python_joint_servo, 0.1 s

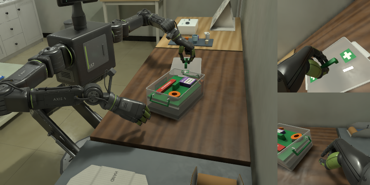R joints 92 75 -97 120 75 -30 63, 482 -195 839, 8 61 -79, 99 2 12, 0, tips 15 37 124, 16 57 126, 6 44 75, -10 40 66, -21 39 59. L joints 84 93 -80 130 60 -73 62, 395 398 817, 1 0 -100, -94 -34 -1, 12, tips 15 -32 124, 24 -59 125, 6 -59 126, -10 -40 66, -22 -39 60. Torso joints 238. Base. Camera 928 -879 1396, -49 72 -49, 84 53 -6
right.servo_j([1.604, 1.306, -1.697, 2.087, 1.304, -0.522, 1.097])
right.gripper.move(0.000)
right.move_thumb(0.015, 0.037, 0.124)
right.move_index(0.016, 0.057, 0.126)
right.move_middle(0.006, 0.044, 0.075)
right.move_ring(-0.010, 0.040, 0.066)
right.move_little(-0.021, 0.039, 0.059)
left.servo_j([1.460, 1.620, -1.401, 2.266, 1.050, -1.265, 1.075])
left.gripper.move(0.012)
left.move_thumb(0.015, -0.032, 0.124)
left.move_index(0.024, -0.059, 0.125)
left.move_middle(0.006, -0.059, 0.126)
left.move_ring(-0.010, -0.040, 0.066)
left.move_little(-0.022, -0.039, 0.060)
torso.move(0.238)
base.move(0.000, 0.000, 0.000)

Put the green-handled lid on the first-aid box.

right.move_index(0.016, 0.057, 0.125)
right.move_middle(0.006, 0.044, 0.074)
right.move_little(-0.021, 0.039, 0.060)
left.gripper.move(0.000)
left.move_thumb(0.015, -0.034, 0.124)
left.move_index(0.023, -0.056, 0.125)
left.move_middle(0.006, -0.058, 0.125)
left.move_little(-0.021, -0.039, 0.059)
